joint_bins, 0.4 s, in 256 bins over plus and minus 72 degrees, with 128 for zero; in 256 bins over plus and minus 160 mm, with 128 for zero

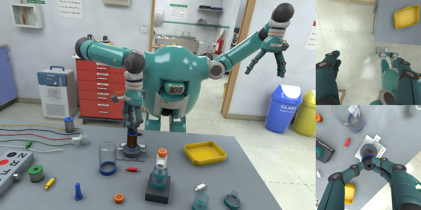R joints 122 66 -84 93 104 -88 -161, 551 -192 134, 1 0 -100, -83 -55 -1, 15, tips 0 -17 144, 12 14 145, -12 17 146. L joints 34 134 15 100 -44 101 -62, 376 357 337, 0 0 -100, 0 -100 0, 126, tips 0 75 145, 12 -74 147, -12 -74 147. Torso joints 385. Base. Camera 1200 -143 500, -92 6 -39, 2 100 8

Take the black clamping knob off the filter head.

133 138 128 139 132 125 136 1 128 128 128 128 128 128 128 128 128 128 128 128 128 128 128 128 255 128 128 128 128 128 128 128 128 128 128 128 128 128
